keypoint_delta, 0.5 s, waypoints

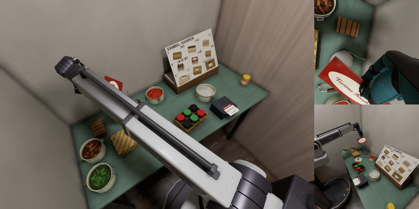R -349 519 542, 63 72 30, -77 58 25, 0, tips 15 40 121, 23 53 121, 7 53 122, -8 28 65, -16 31 57. Base. Camera 847, -8 77 63, 99 11 0

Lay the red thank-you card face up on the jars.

R603576491512464535517470530t500512495i500496499m498492497r500500499l500500502 B500500500
